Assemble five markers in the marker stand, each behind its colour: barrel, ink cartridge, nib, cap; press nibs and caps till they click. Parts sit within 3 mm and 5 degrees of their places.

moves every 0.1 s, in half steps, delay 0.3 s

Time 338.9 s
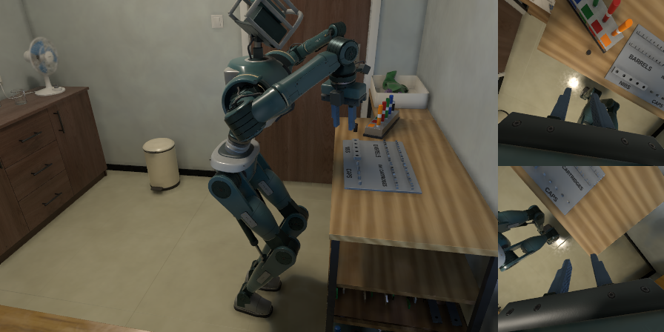C527 R564598495511599513576500435036e493578463 L597608670510600500507499400036e552588722

B498520509
B499515507
B499508504
hold
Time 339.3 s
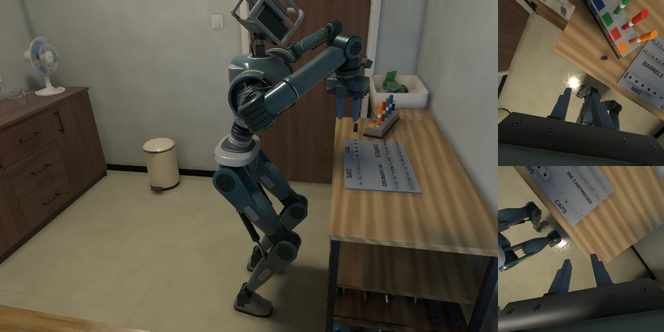C527 R570598510511599513578499438036e501578476 L596608686510600500511499401036e550588738

hold
hold
hold
hold
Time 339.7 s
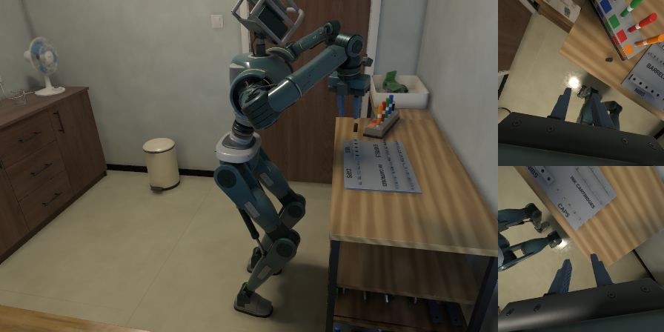C527 R571598513511599513579499439036e504578480 L595608690510600500512499401036e548588742

hold
R509518524499496502510
R521536551497490503500
R533552574497486503500
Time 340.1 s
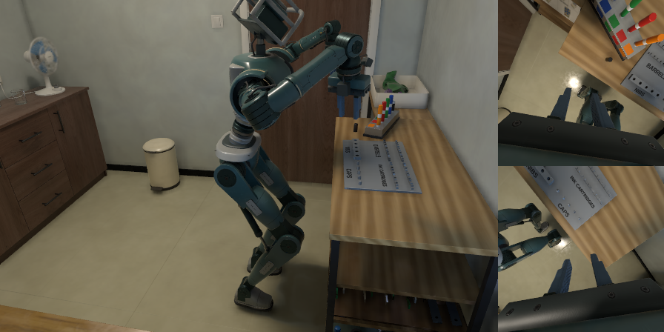C527 R571598513511599513579500438036e503578480 L595608690510600500512499401036e549588742

R536558586497486503500
R538562591495484502500
R538564591495484502500e579486524
R538564591495484502500
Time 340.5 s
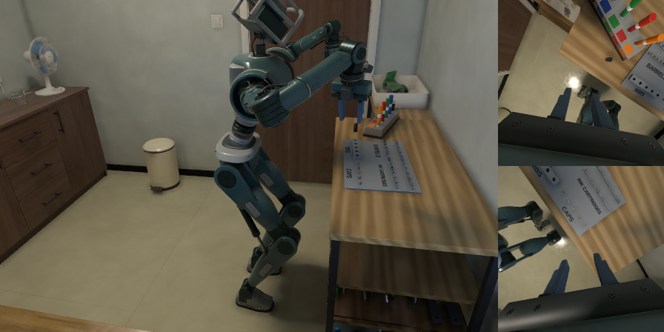C527 R577608527507599511584500446046e513577482 L596608690510600500512499401036e549588742

R538562591495484502500
R538564591497484503500
R541564590497484503500
R541562590496484500500
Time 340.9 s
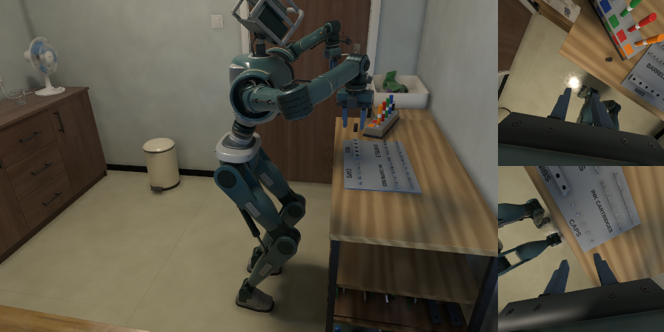C527 R584620545504600508589500455046e527575486 L595608690510600500512499401036e549589742

R538562591496484500500
R540562592496484500500e583514579
R540564588496484500500
R536568582496486500500
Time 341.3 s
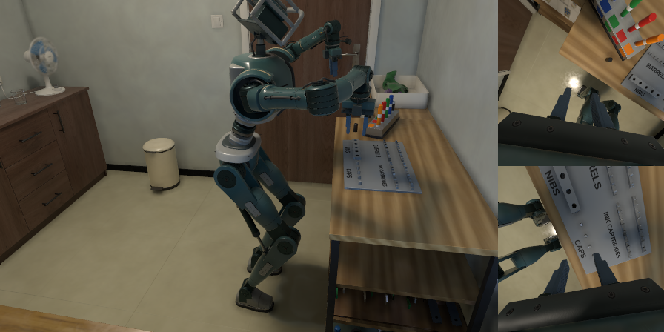C527 R592634565502600505594500466046e547577497 L596608690510600500512499401036e549589742

R531572569496488500500
R522570545498492499500
R511560520498496499500
R505534504
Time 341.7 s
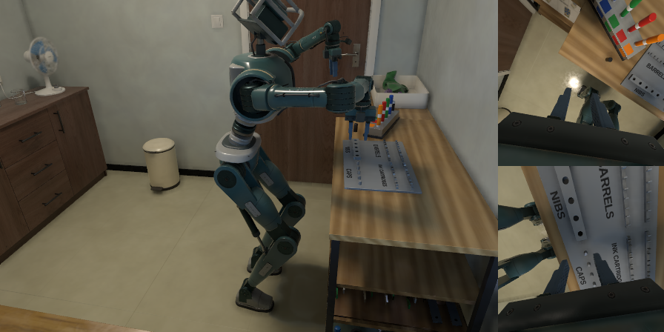C527 R600649583500600501597500477046e563582515 L596608690510600500512499401036e549588742

hold
R501500498
hold
hold
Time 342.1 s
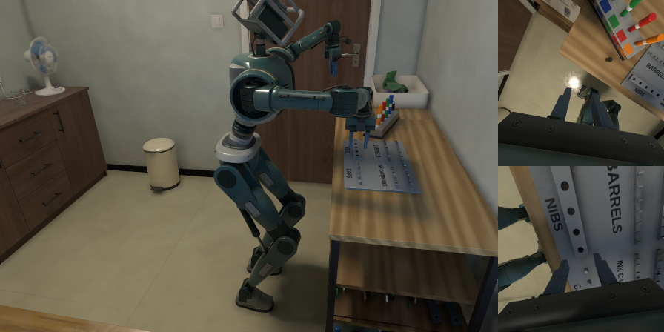C527 R602659588500600500598500480046e568588522 L596608690510600500512499401036e549588742

hold
R500520500
R500540500
R500544500
R501536498
R500530500
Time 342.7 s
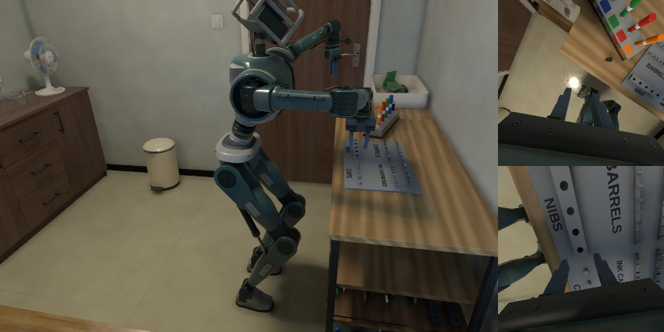C527 R602660587500600500598500480046e568589522 L595608690510600500512499401036e549588742

R500526500
R500516500
hold
hold
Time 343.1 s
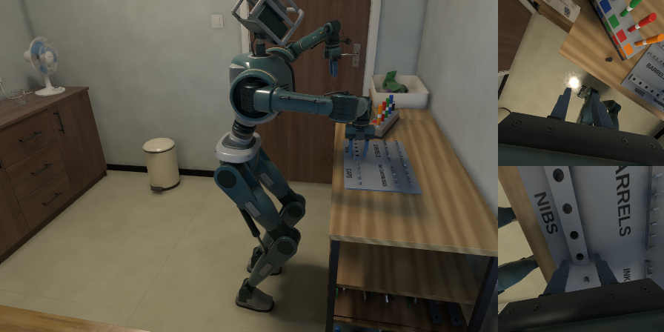C527 R602669587500600500598500480046e569594523 L596608690510600500512499401036e549588742

hold
R500498500500500500460
R500498500500500500460
R500500500500500500460
R500500500502500501466
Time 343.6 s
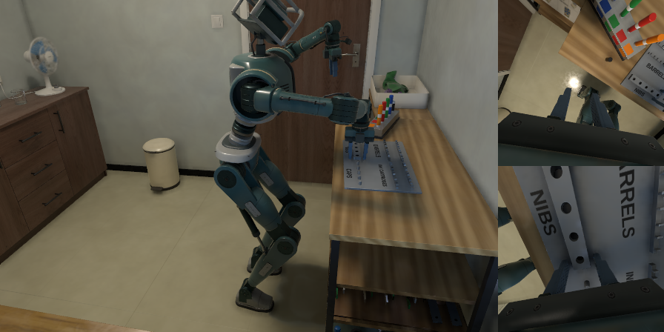C527 R602671587500600500598500480046e569595523 L596608690510600500512499401036e549588742

hold
hold
hold
hold
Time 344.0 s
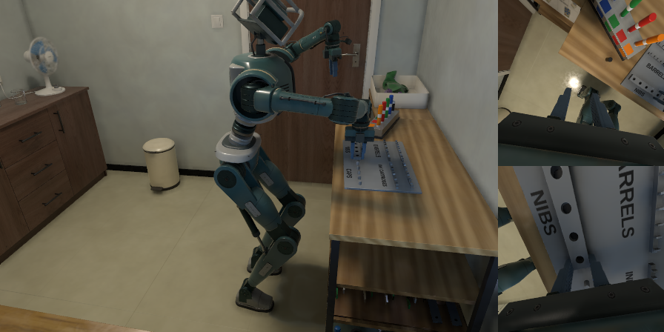C527 R602670587500600500598500480030e569595523 L596608690510600500512499401036e549588742

R500494500
R500486500
R500480500
R502478501
R502482501
R503482499496500494500
hold
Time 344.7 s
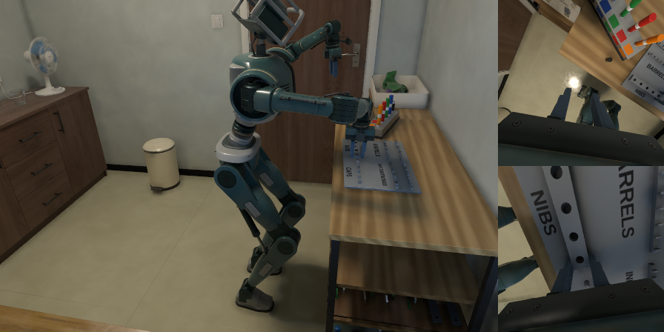C527 R602669587498600501598503480030e569594523 L596608690510600500512499401036e549588742

R504490502497500492500
R502494501
hold
hold
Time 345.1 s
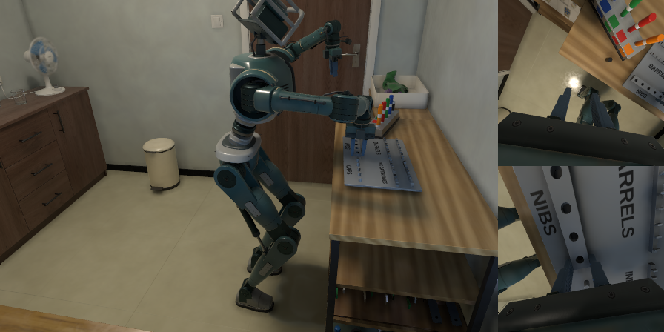C527 R602667587498600501598502480030e569593522 L596608690510600500512499401036e549588742

hold
R500468500
R500440500
R501426498
R500426496e494458493
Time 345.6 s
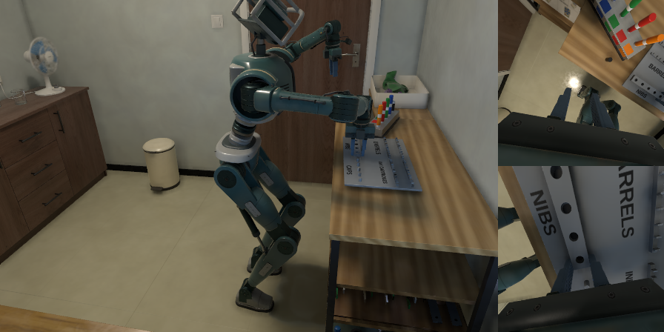C527 R602667587499600501598501480030e568593522 L596608690510600500512499401036e549588742

R494426484497502497500e488456484
R488426473499506497500e480460471
R477444454501508503500e469470456
R477468454502506505500e471480461
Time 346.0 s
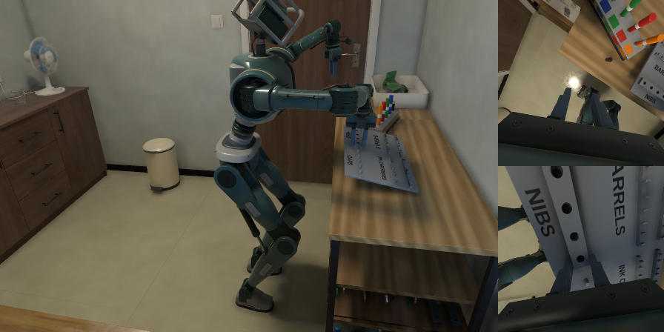C527 R602654587500600500598500480031e568586521 L596608690510600500512499401036e549588742

R487488475
hold
hold
hold
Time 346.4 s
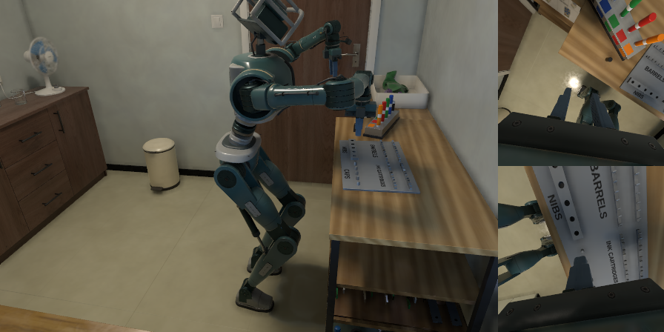C527 R598641578500600501597501476000e562579512 L595608690510600500512499401036e549588742

R500516509500498500540
R503534519500496500540
R504542521500496500540
R504542521500496500539
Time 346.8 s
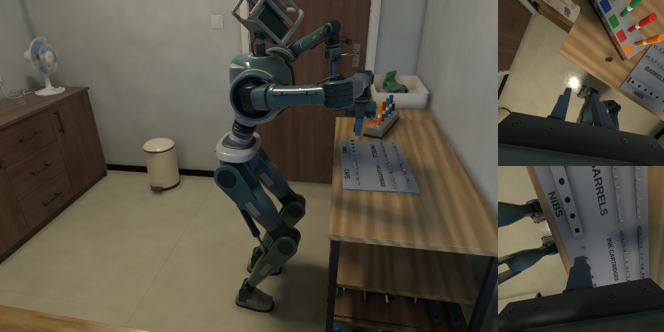C527 R598641578499600500597501476000e562579513 L596608690510600500512499401036e549588742

R504542521501496498500
R504542521501496498500
R503542517498496499500
R502544514500496500500
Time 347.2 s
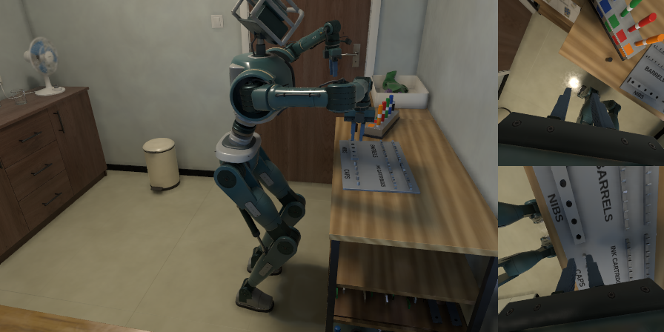C527 R598649582499600500598501479024e565583516 L596608690510600500512499401036e549588742

R502544510
R500538504
R499524502
R500508500
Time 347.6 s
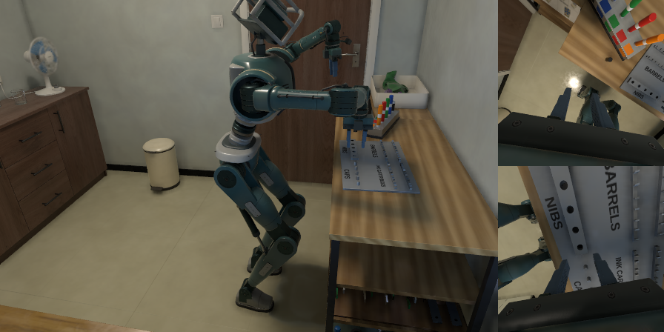C527 R599658586500600500598500482045e567588520 L596608690510600500512499401036e549588742

hold
hold
R500514500
R500528500
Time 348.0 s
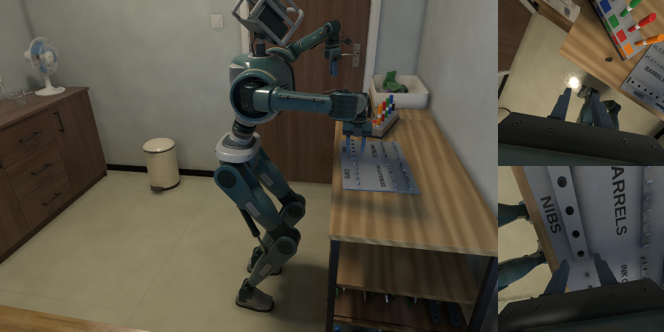C527 R599664587500600500598500482045e568591521 L596608690510600500512499401036e549588742

R500532500
R500524500
R501518498
R501516498
